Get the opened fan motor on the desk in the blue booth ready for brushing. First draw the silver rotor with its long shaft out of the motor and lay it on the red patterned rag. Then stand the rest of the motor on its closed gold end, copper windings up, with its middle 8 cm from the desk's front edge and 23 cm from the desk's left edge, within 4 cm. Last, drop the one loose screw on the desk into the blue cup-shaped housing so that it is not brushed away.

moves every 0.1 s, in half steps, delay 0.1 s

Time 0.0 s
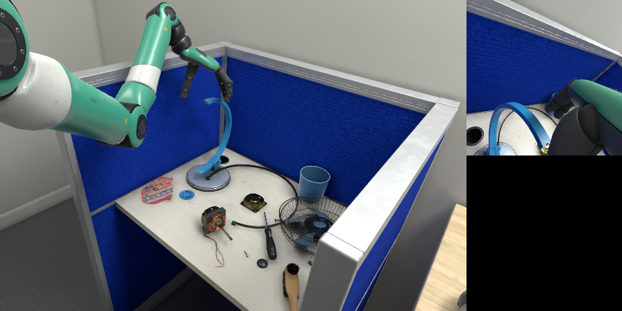C532 R476602502500600500600500508119t521486652i530630654m506630654

hold
R498498492503498499500
R496496481505496496500
R494494459510492492500
R490494437516488491500
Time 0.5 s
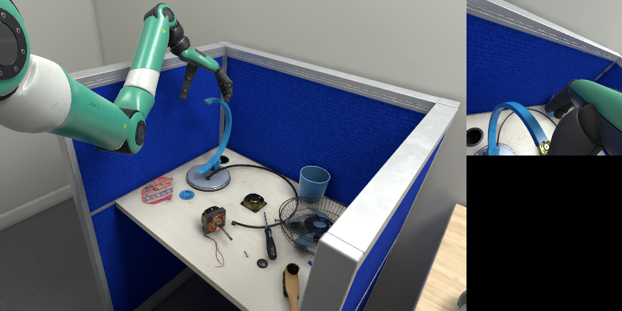C532 R476601499502600503599498511119t521486652i530630654m506630654

R494500418515488493500
R500508412511488495500
R506514429506490499500
R507516451501494503500
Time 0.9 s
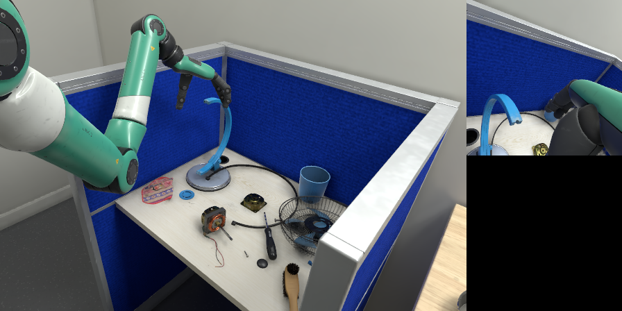C532 R475601483506599514598492520119t521486652i530630654m506630654

R505512475
R502504490499498502500
hold
hold
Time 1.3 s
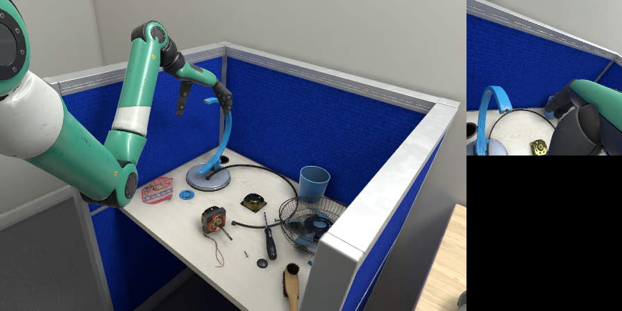C532 R476603478504599514597493522119t521486652i530630654m506630654

hold
Ri499500500m500498500
Ri497500500m500476498
Ri494500500m500446482
Ri493500499m502434454
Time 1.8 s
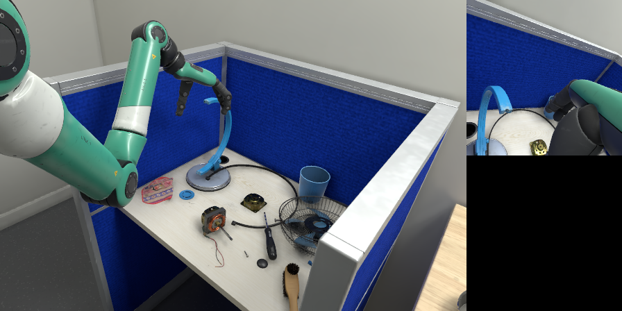C532 R476603478504599514597493522115t521486652i528629654m506614654

Rm503453449
Rm502480464
hold
Rm500498492
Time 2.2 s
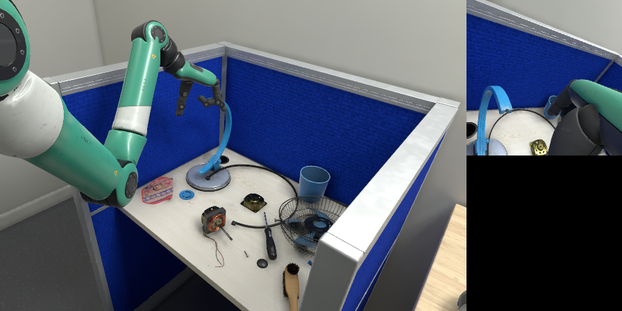C532 R476603478504599514597493522084t521486652i522626654m508555600

Ri499499500m500500494
R503506495t500506501i500494500
R506514487500498500500t500511501i500489500
R512528472502494501500t500513501i500490500
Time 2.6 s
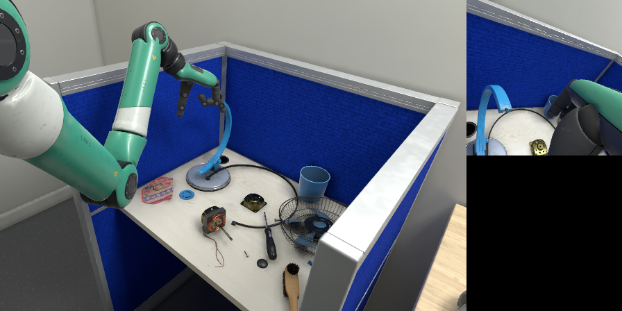C532 R476604477504599514597493522077t522490653i522620655m508555593

R518544456501492503500t500513500i500490499
R524558441502488504500t500512500i500488497
R528568432502486504500t500511500i500488493
R530574426502486504500t500511494i502488484
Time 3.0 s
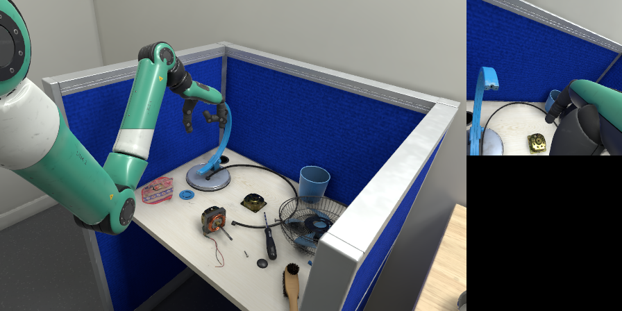C532 R480613469501599515596495528056t522505653i522606654m508555593

R530576426502486504500t501511488i503489484
R530576426502486504500t502509485i503490489
R530574426502486504500t502507486i502490496
R530576426501486503500t501510491i501494499
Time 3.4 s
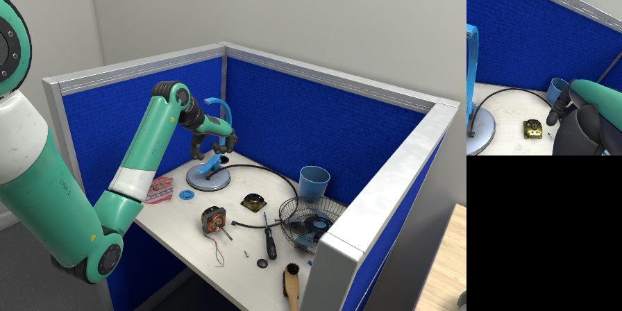C532 R487632450496599516592497540031t524520640i525589636m508555593

R527576426501488503500t500512496i500495500
R526578431502488504500i500495500
R523584435502488504500t500506499
R518584446503490502500t500501499
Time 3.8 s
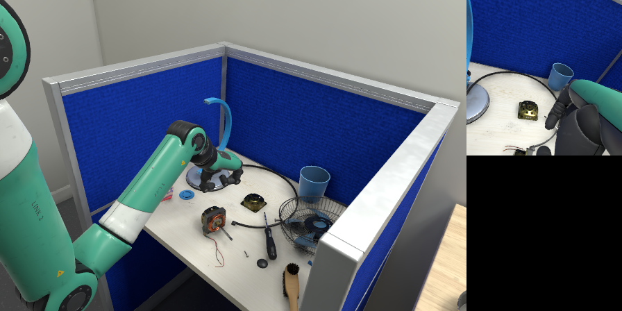C532 R493649435491598517587500549015t524532634i526581635m508555593

R514576459502492501500t500501500i500499500
R508560474500494500500t500502500
R505542486t501500500
R502522494501498498500t501503498i501495498m500500498
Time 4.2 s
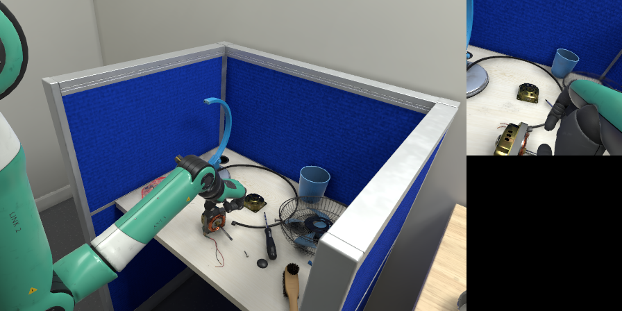C532 R496664427488598517584501554012t524535633i526580635m508555593

R501508498t500502500i500499500m501500500
R500502500500500500500t500503499i501497499m500500499
Rt500500501i500502501m500500501
Ri500501501
R500504500i499500500
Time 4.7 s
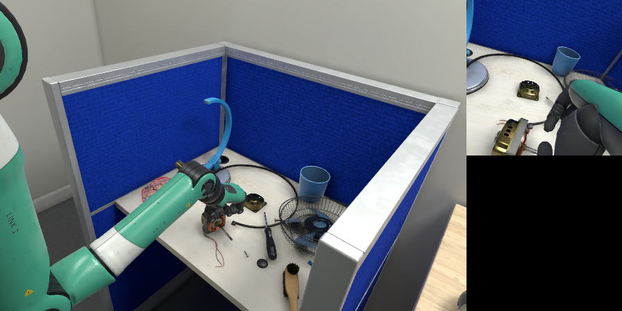C532 R496666426488598517584500555008t524537633i527577635m508555592

R502512501500502500500t500503499i500497499m500500499
R501528503t500502500i500499500m500500501
R501542506500502500500i500501500m500500501
R501550506500504500500m500500501
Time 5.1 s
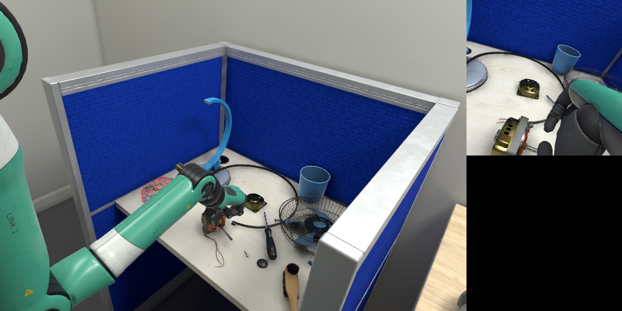C532 R496669427489598517584500554007t525538633i526577635m508554592

R502548504i500501500
R501540503
R500532500
R500524500
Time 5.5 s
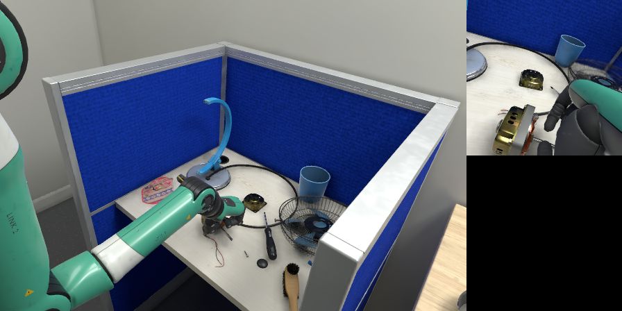C532 R496679428489598517585501553008t525539633i526578635m508554593

R500516500
R500506500
hold
hold
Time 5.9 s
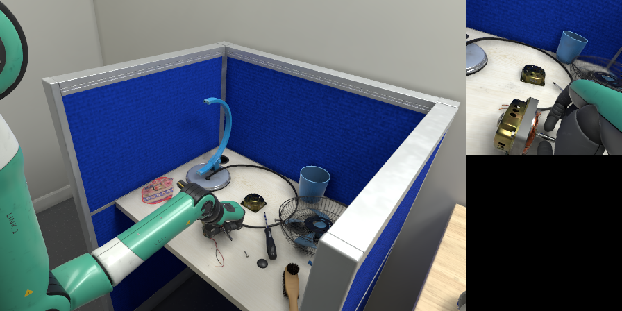C532 R496683428489598517585500553008t525539633i526578635m508554593

hold
Rt499505500i500496500
hold
Rt500504500i501495500
Rt500503500i500495500
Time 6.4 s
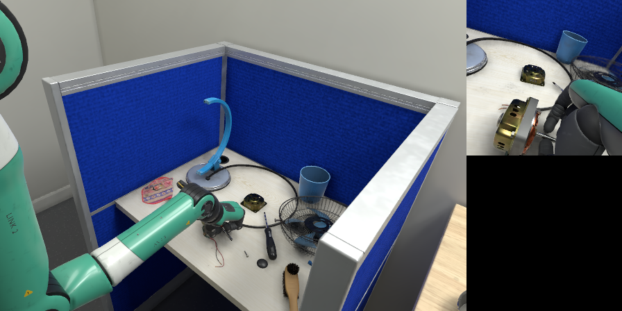C532 R496683428489598517585500553002t524543633i527575635m508554593

Ri500495500
Rt500503500i500495500
Rt500504500i500495500
Rt500499500i500498500
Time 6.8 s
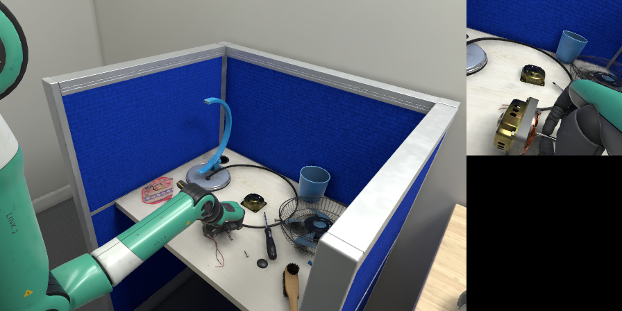C532 R496683428489598517585500553000t524545634i527569635m508554593

Rt501508496i501493496m500500498
Rt503516490i503486490m500499496
Rt503522487i504481487
Rt503519488m500500496
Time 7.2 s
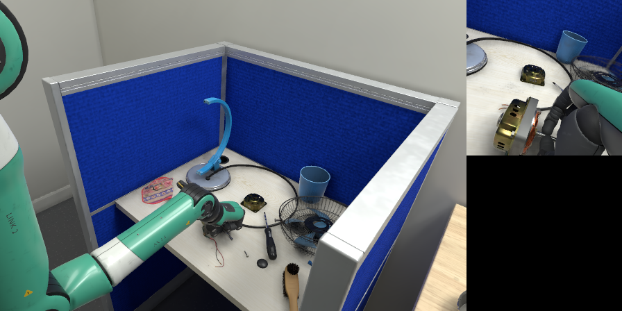C532 R496683428489598517585500553000t524547632i529568634m509554590

R500500500t503519489i502481488m500500496
Ri503482489m500500496
Rm500500496
Rm500500496
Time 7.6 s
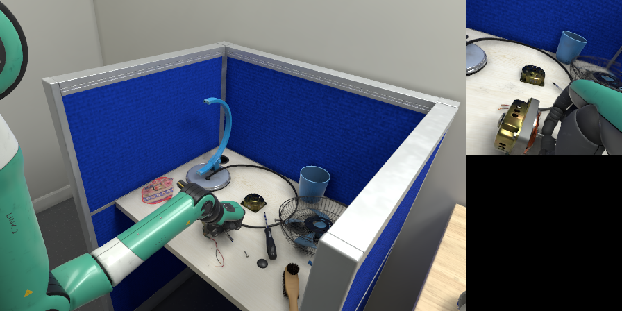C532 R496683428489598518585500553000t523548632i528567634m509554585

Rm500498498
Rm499499507
Rm499501510
Rm500501510
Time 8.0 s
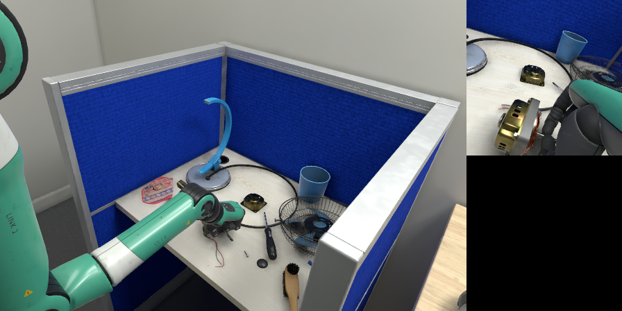C532 R496683428489598518585500553000t523548632i528567634m508552587

Rm500499507
Rm500498506
Rm500498505
Rm500498505
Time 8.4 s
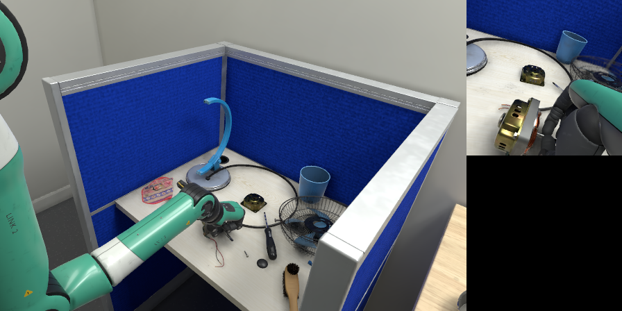C532 R496683428489598518585500553000t523548632i528567634m508551597

hold
hold
R502500497
R505500493
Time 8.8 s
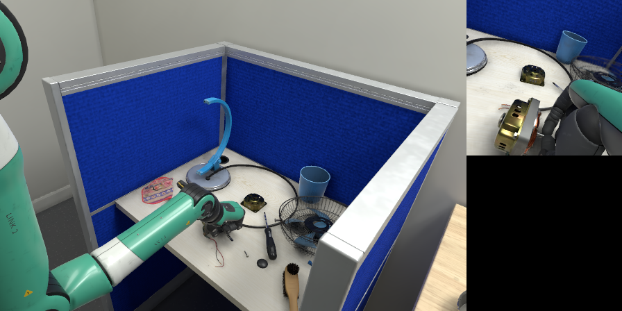C532 R496683428489598518585500553000t523548632i528567634m508550601

R509500487
R513498482
R518496478
R521496473
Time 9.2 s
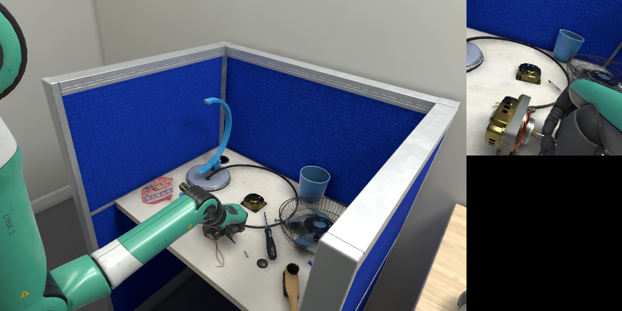C532 R498683424489598518585500553000t523548632i528567634m508550601

R524494468
R527488465
R523470467500502500500
R519454472
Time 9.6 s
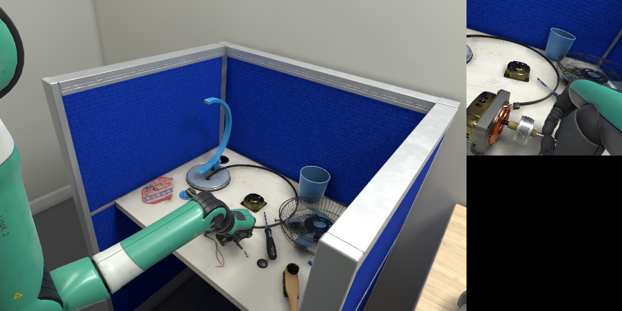C532 R504681417489598518585500553000t523548632i528567634m508550601

R514438483
R508432491
R503444495
R501462498
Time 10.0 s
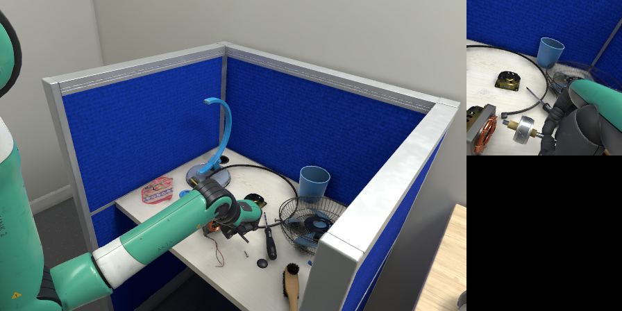C532 R507668414489598518585500552000t523548632i528567634m508550601

R500480500
hold
hold
hold
R492488509500496500500
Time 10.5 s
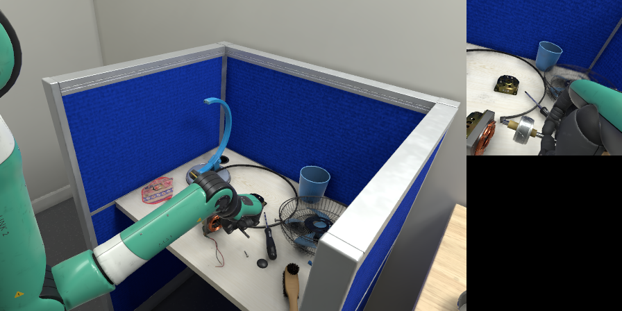C532 R507665414489598517585500552000t523548632i528567634m508550601

R482478519500492500500
R465472537502486501500
R447470551502480501500
R435478562502478501500
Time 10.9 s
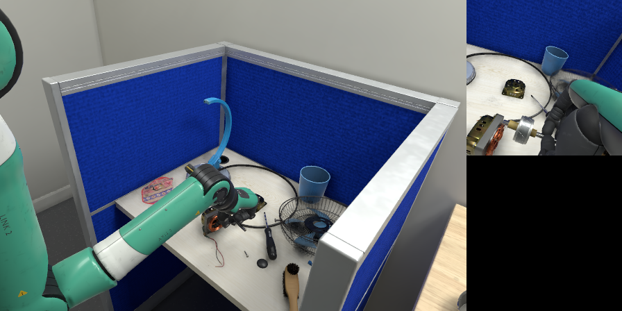C532 R502661418488598517582500557000t523548632i528567634m508550601

R428490569502476501500
R425498572501476503500
R424500574501476503500
R424506574503476502500
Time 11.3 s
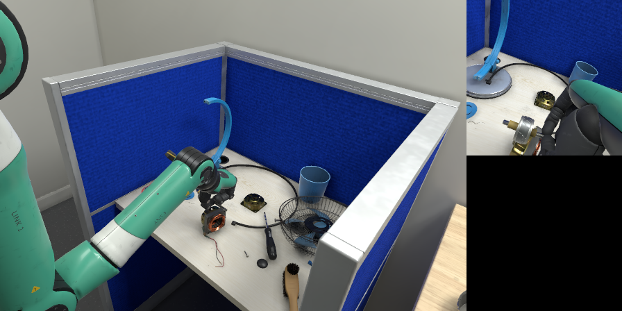C532 R487658432485598514571500571000t523548632i528567634m508550601

R425512572503476502500
R428520572503476502500
R428526572502476504500
R428530569502478504500
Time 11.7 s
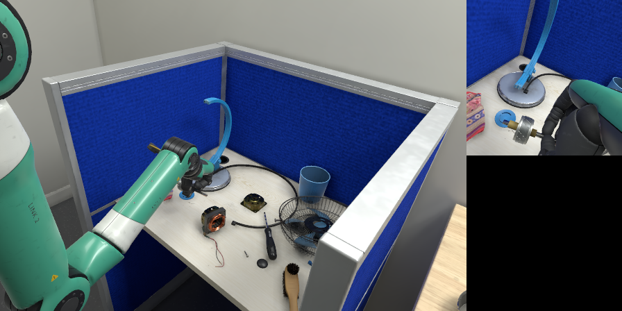C532 R470661448483598512557500582000t523548632i528567634m508550601

R428530569502478501500
R429530570502476501500
R431532569503476502500
R441538557503482502500
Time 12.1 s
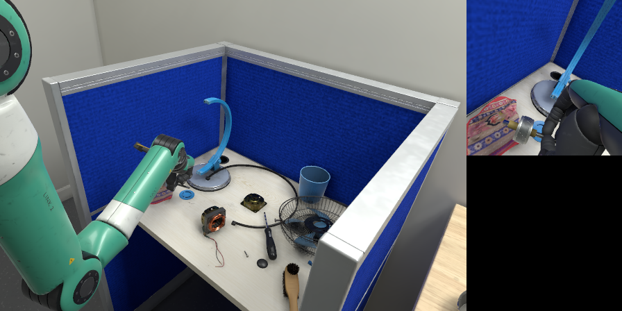C532 R454668463481598508541501591000t523548632i528567635m508550601

R456544542503488502500
R475550526
R488550514502498501500
R495542504
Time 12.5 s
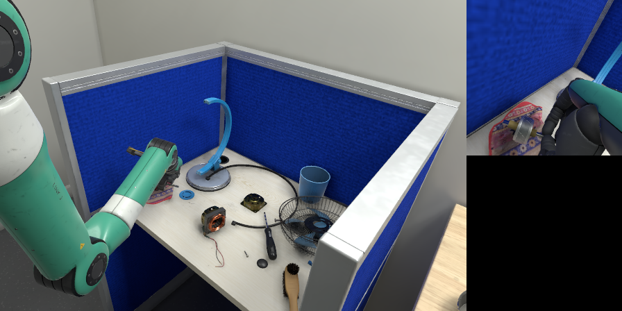C532 R443677473479598507532500595000t523548632i528567635m508550601

R499530502
R500518500
R501510498
R501504498
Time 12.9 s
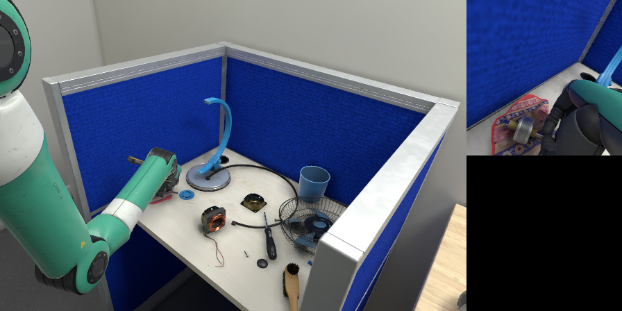C532 R443685474479598507532500595000t523548632i528567635m508550601

hold
hold
hold
R500500500t502510495i502490495m500500502
Rt500500501i500499500m500500501
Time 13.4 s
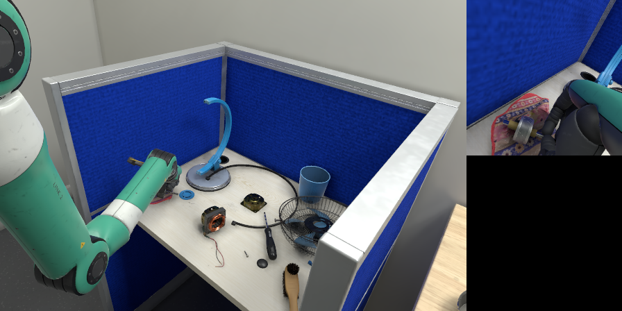C532 R443685474479597507532500595000t523548632i528567635m508550601

Rt500499500i500501500m500500499
Rt500498499i500502499m500500499
Rt500498499i500502499
Rt500497500i499503500
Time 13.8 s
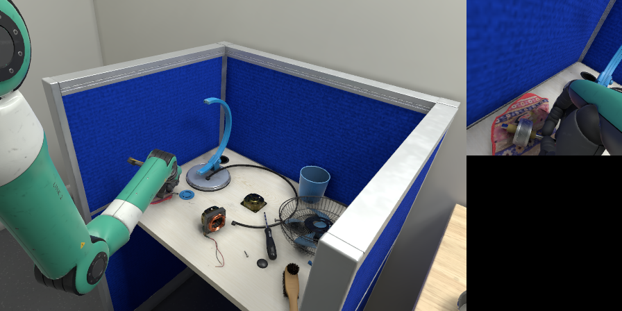C532 R443685474479597507532500595000t523547632i528568635m508550601

Rt501492501i499509501m500501499
Rt501492501i499510501m500503495
Ri499507500m500502496
Ri499503500
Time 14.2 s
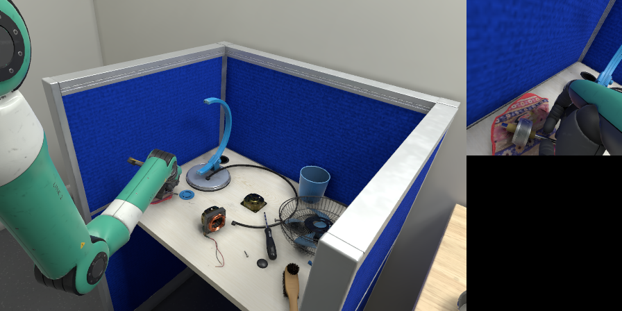C532 R443685474479597507532500595003t524540633i527576635m508551599

Rm500501499
hold
Rt500499500m500501499
Rm500501499
Rm500501499
Rm500501498
hold
R500494500
R500486500
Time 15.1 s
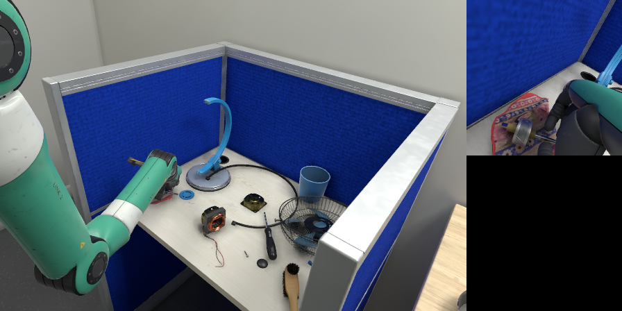C532 R443685474479597507532500595010t524537633i526579635m508554594

R502470497502502501500
R506452495502508504500
R519440484504514505500
R536438469503518507500
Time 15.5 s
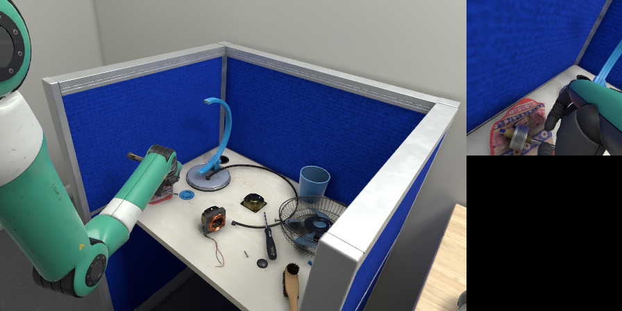C532 R443679473478597509534499594010t524537633i526579635m508554594

R552442456504522508500
R563448448506522509500
R570456441506522509500
R573466436504524508500
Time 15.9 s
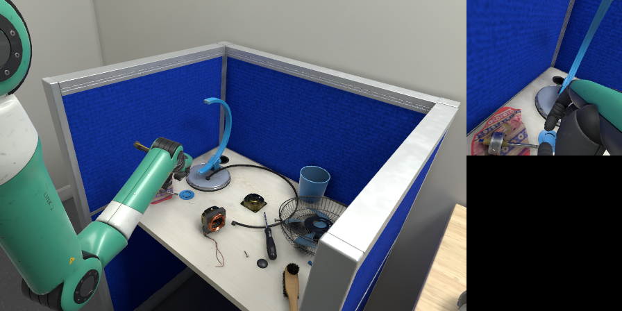C532 R454666465474595517549498587010t524537633i526579635m508554593

R574478435504524508500
R576486433504524508500
R578488433504524508500
R577490431504524508500
